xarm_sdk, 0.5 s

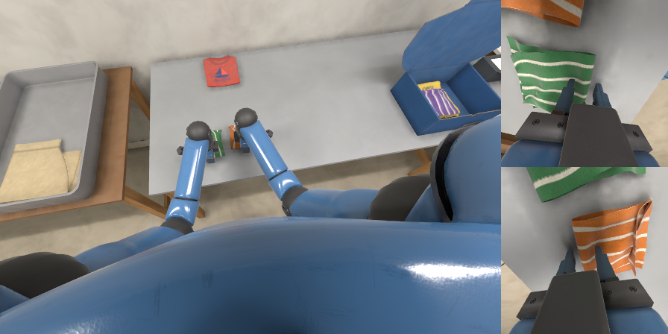R 526 -81 817, 12 0 -99, 99 -10 12, 40. L 507 78 816, 12 0 -99, -99 6 -12, 37. Base. Camera 88 -12 1594, 39 -8 -92, -20 -98 0
right.set_servo_cartesian([526.0, -81.0, 816.8, 173.1, -0.7, 84.2])
right.set_gripper_position(359)
left.set_servo_cartesian([506.6, 77.9, 815.7, -173.0, 0.4, -93.3])
left.set_gripper_position(336)
base.move(0.0, 0.0, 0.0)

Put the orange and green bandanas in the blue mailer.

right.set_servo_cartesian([526.3, -81.0, 817.5, 173.1, -0.7, 84.2])
right.set_gripper_position(295)
left.set_servo_cartesian([506.9, 77.9, 815.1, -173.0, 0.4, -93.3])
left.set_gripper_position(281)
